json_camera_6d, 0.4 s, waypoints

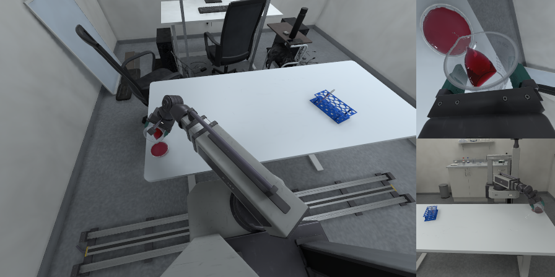R -246 -47 664, -59 48 65, -80 -46 -38, 81. Base. Camera 1376, 0 -52 -85
{"arm": {"position": [-0.246, -0.047, 0.664], "rotation": [-0.117, 0.746, -0.656, -0.800, -0.462, -0.383], "gripper": 0.081}, "base": [0.000, 0.000, 0.000]}

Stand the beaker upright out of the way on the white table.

{"arm": {"position": [-0.246, -0.053, 0.664], "rotation": [-0.119, 0.643, -0.757, -0.804, -0.510, -0.306], "gripper": 0.074}, "base": [0.000, 0.000, 0.000]}
